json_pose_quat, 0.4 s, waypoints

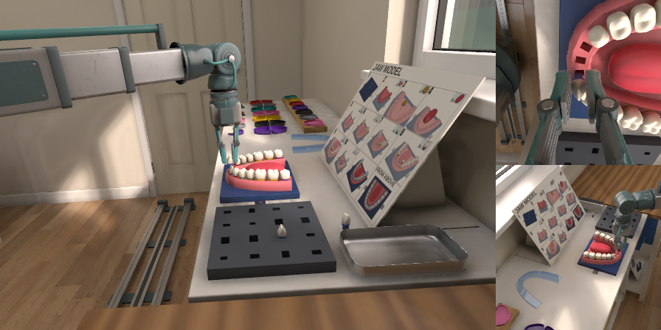R 414 -521 77, 0 0 -100, 13 -99 0, 13. Base. Camera -336 -573 338, 93 1 -36, -1 -100 -6
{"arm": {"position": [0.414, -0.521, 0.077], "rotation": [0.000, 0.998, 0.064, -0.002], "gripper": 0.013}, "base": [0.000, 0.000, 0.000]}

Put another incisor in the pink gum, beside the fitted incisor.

{"arm": {"position": [0.413, -0.522, 0.070], "rotation": [0.001, 0.998, 0.056, -0.001], "gripper": 0.000}, "base": [-0.001, 0.000, 0.000]}
